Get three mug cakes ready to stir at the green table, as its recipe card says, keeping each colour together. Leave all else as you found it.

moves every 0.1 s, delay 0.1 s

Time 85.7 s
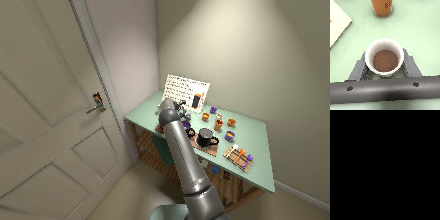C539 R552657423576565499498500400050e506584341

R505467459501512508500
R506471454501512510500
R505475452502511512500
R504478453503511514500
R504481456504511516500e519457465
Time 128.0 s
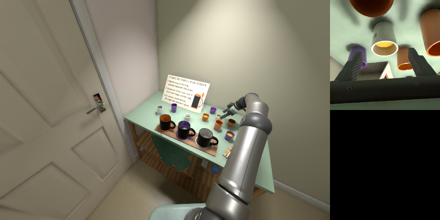C539 R616649420459586530441500419080e591581328

R490533508
R492527506
R496516503
R498506501
hold
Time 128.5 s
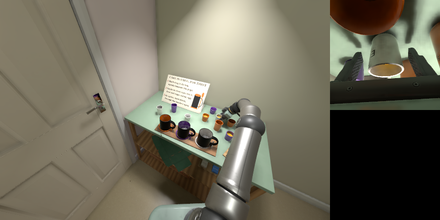C539 R612662422460587529441500419080e590587331

hold
R500500501500500500460
R500500501500500500460
R500500500500500500460
R500500499500500500460
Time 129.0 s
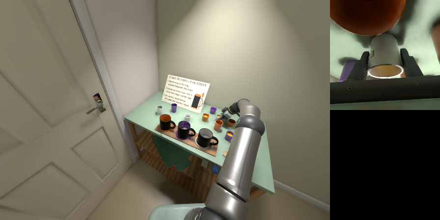C539 R612662423460587529441500419053e590587331

R500498500500500500490
R500491500500500500490
R499481499501500501490
R495467493501499500500
R491458486500498499500
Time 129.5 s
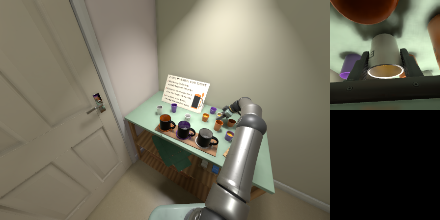C539 R612656422460587530441500419053e590585330

R485456477499497498500
R481461469498497497500
R477466463499497496500
R476471460499498495500
R475476458498498494500
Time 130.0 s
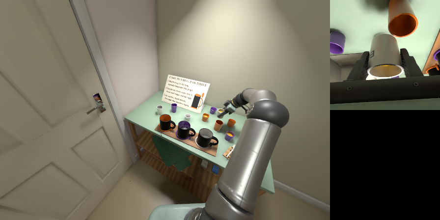C539 R602635406464589527445503416053e582559317

R473478457498497494500
R473480457498497493500
R474481457498498492500
R474484456498498490500
R474489456498497488500
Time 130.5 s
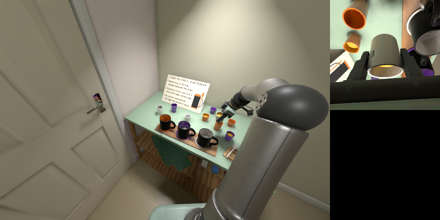C539 R587624383476594523449508414053e565536297

R477503460497497486500
R483516468497497485500
R491521481498498488500
R497518493499499492500
R500511499499499496500
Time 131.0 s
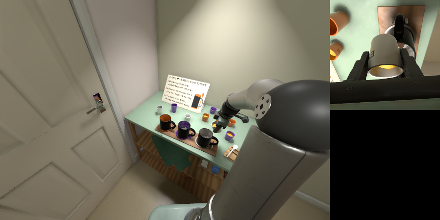C538 R578629366498598519456516412053e550527282

hold
hold
hold
hold
hold
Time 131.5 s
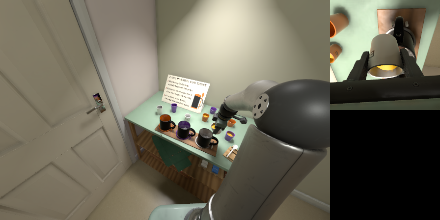C539 R578631366500598519457517411053e550527282

hold
hold
R501499500500500497500
R501499500500500494500
R501499499499500490500
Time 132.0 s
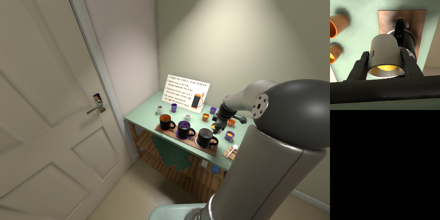C539 R579631366503598519458518411053e550527282

R503498499498500485500
R503498500498500483500
R502499500498501482500
R502500500498500482500
R501500500498500482500
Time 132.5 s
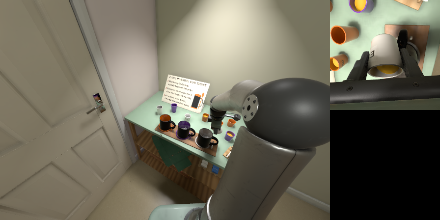C539 R580630366531594516464527411053e545526282

R501501499498500482500
R501500500498500482500
R501500500498500482500
R500501500498500482500
R499501500498500482500
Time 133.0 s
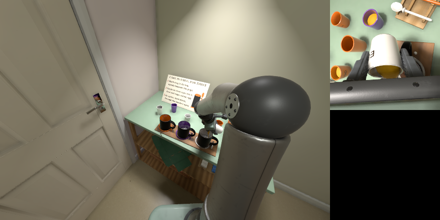C539 R580631365561579512475534409053e540528287

R499500500498500482500
R499501500498500482500
R498501500498500482500
R498501500498500482500
R497501500498500482500
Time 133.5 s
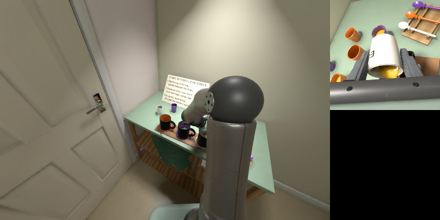C539 R580631366584554510487537408053e535532297

R497501501498500482500
R497500501498500482500
R496497500498500482500
R495496500498500482500
R496496501499500483500
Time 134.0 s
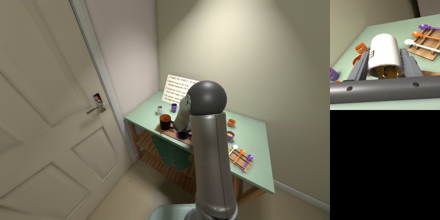C539 R578630366597523509500536407053e527540311

R496496501499500484500
R496497500499500488500
R498498500499500492500
R500499500499500496500
hold
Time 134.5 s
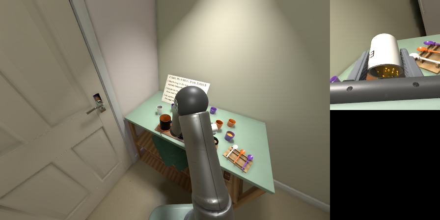C539 R576629366600501509508533406053e520548319

R500500499
hold
hold
hold
hold
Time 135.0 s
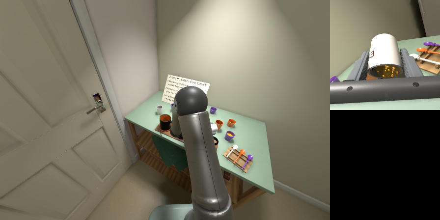C539 R576629366600500509508533406053e520548320

R501500500501501503500
R502500500501501506500
R503499500501500511500
R504498500502499516500
R505498499502500518500
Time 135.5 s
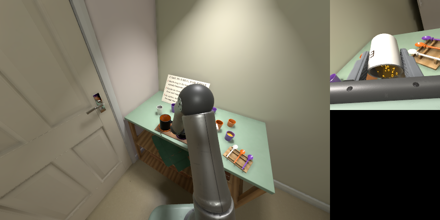C539 R577629366599513509504535406053e522545316

R505499499502500519500
R505497501502500519500
R506495504502500519500
R510494512502501519500
R514494520502501519500
